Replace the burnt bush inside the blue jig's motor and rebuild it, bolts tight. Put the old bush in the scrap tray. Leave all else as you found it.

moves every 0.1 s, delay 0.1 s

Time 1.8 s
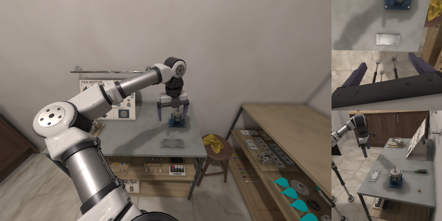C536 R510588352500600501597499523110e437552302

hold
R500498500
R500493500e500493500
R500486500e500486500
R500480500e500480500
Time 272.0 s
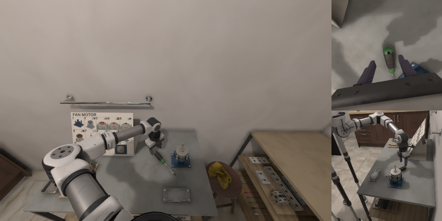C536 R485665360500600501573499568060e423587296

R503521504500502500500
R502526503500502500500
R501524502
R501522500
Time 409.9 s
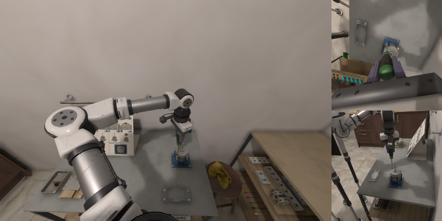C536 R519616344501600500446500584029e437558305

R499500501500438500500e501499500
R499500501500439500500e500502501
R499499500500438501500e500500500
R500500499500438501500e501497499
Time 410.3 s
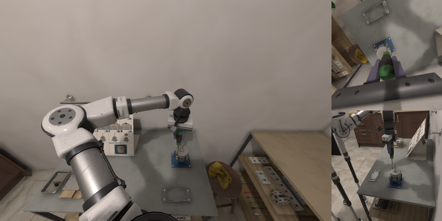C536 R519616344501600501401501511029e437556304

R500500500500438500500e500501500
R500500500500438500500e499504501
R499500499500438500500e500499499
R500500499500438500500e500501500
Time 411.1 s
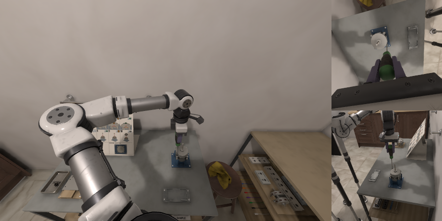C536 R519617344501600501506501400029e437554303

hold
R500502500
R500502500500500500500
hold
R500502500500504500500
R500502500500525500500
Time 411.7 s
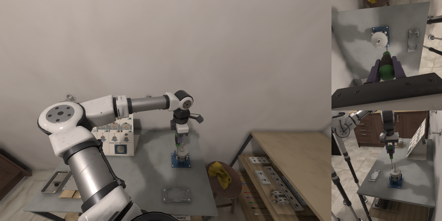C536 R519617344501600501512501401029e437553303

R500503500500548500500
R500503501500559500500e496523507
R500503501500562500500
R500503501500562500500
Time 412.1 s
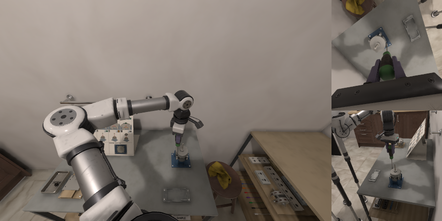C536 R519617344500600501458501409029e436558305

R500503501500562499500
R500503501500562499500
R501503500500563500500
R501502500501563500500
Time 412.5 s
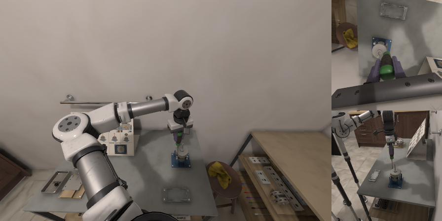C536 R519617344501600500403501475029e436565307

R501502500500562500500e500518505
R500502501500562499500
R500502500500562499500
R500502500500562499500e500502500
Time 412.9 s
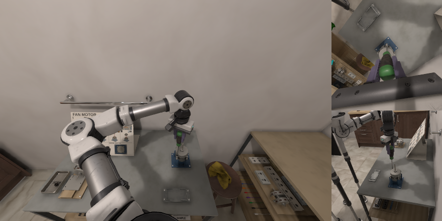C536 R519618344500600500419500559029e436572309

R501502500500562500500e499496499
R501502500500562500500
R501502500501562500500
R500502500500562499500e499500499
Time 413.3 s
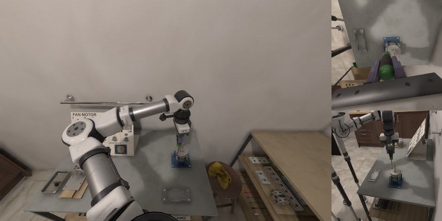C536 R519618344500600500494500600029e436573310

R500502500500563499500e497496497
R500502500500563499500
R500502500501562500500e498502499
R500502500500562500500e499497499
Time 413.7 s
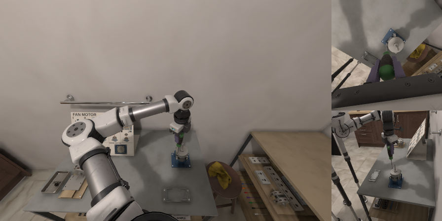C536 R519617344500600500574500568029e436573309

R500502500500559500500
R500502500500539500500
R500502500500517500500
hold
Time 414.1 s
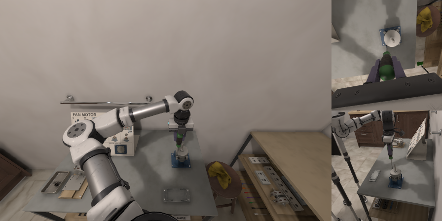C536 R519618344500600500600500501029e436574309

hold
R500502500500512500500
R499502500500521500500
R500503500500517500500
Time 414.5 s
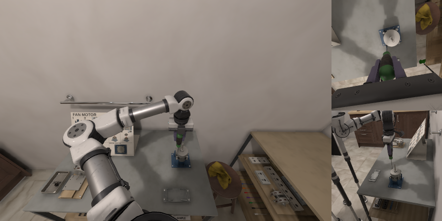C536 R519618344500600500600500494029e436574309

hold
R500502500500504500500
hold
hold
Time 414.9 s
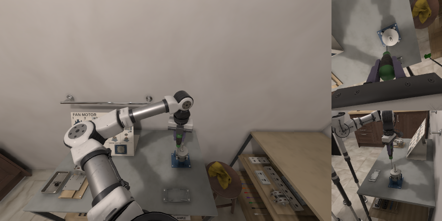C536 R519618344501600500598500481029e436575310

hold
R501497500501501500500
R501492500501496500500
R501484500500477500500
R500480500500455500500
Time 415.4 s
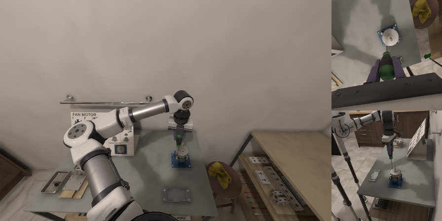C536 R519617343501600501599499483029e436574309

R498487501500444500500
R497496503500443500500
R496500505500442500500
R495501506500442500500
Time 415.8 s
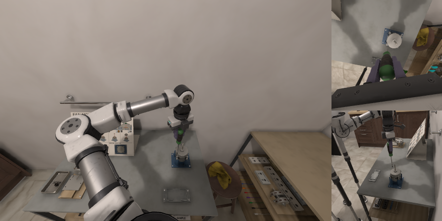C536 R519611344501600501590499543029e436566307

R494500508500442500500
R494500510500442500500
R495500511500442500500
R497500512500442500500
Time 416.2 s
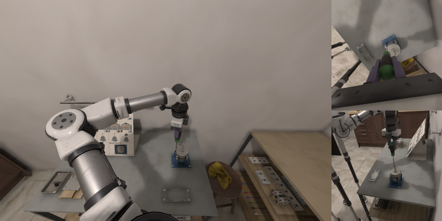C536 R516612348500600501518499598029e436559305

R499500514500443500500e504496502
R500500514500443500500e505500505
R503500513500442500500e507497505
R504499512500442500500e507501507
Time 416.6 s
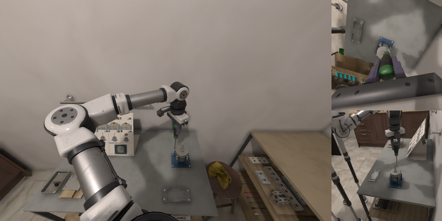C536 R516612353501600500439500579029e438556305

R505500510500443500500e507500506
R506500509500443500500e507501507
R506500507500442501500e507502507
R505500505500442500500e505500504
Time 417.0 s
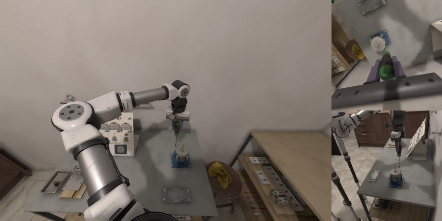C536 R518612357501600500400501508029e441555308

R503500503500442500500e503502503
R502500502500442500500e502498501
R501503501500442501500e501502502
R500506500500442501500e500504502
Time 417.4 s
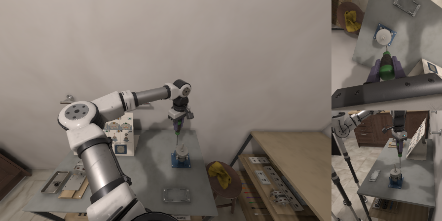C536 R519612359501600501428501431029e442555309

R500508500500442500500
R499508500500446500500
R499508499500466500500
R500508499500487500500
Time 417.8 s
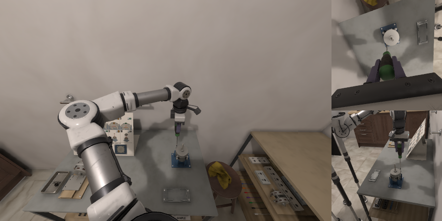C536 R519615359501600501501501400029e443554309

hold
hold
R500502500500500500500
hold
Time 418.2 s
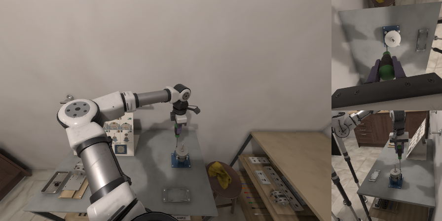C536 R519617359501600501513501401029e443554309

R500502500500504500500
R500502501500525500500
R500502501500547500500e497517505
R500502501500559500500
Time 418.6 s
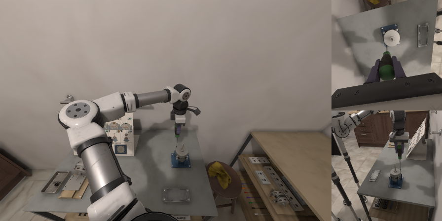C536 R519617359501600501490501400029e443555309

R500502500500562500500
R500502500500562500500
R500502500500562500500
R500502500500561500500
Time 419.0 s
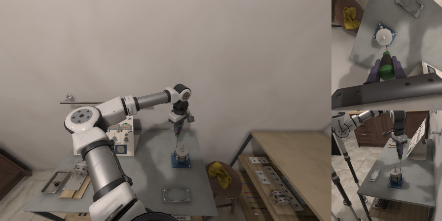C536 R520617359500600501418501443029e442562311

R500502500500561500500
R500502500500562500500
R500501500500562500500
R500501500500562500500e499516503
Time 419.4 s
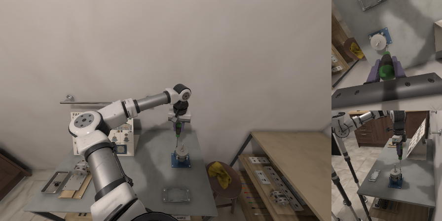C536 R520617359501600501404501527029e441567313

R500501500500562500500
R500501500500562500500
R500501500500562500500
R500501500500561500500
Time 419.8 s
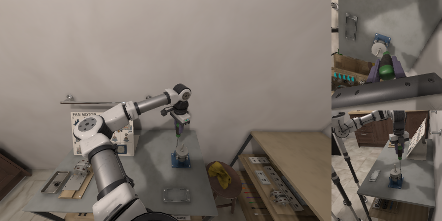C536 R520617359501600500460500592029e441572314

R500501499500561500500e500495499
R500501499501561500500
R499501499501561500500
R499501500500561500500
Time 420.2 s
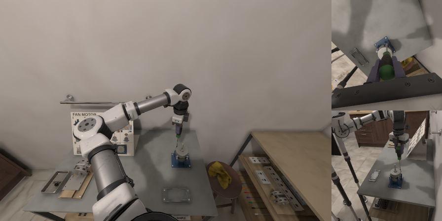C536 R520617359501600501535499594029e441572314

R500501501500561500500e501496500
R500501500500560500500e501490499
R500501500501556500500
R500497500501536500500
